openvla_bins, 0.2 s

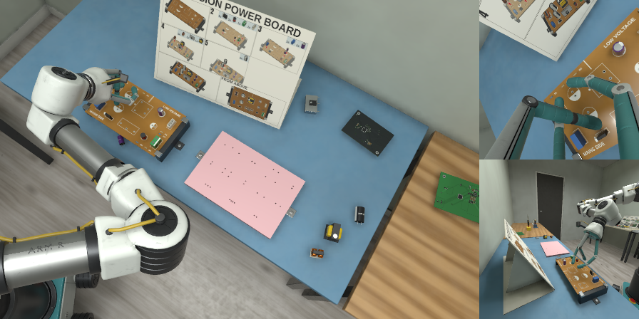R -306 -209 995, 18 -24 95, -29 91 29, 49, tips 0 54 154, 17 10 200, -17 10 200. Base. Camera 983, 3 -34 -94

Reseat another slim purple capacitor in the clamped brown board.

125 134 120 129 131 135 72 128 128 128 128 128 128 128 128 128 128 128 128
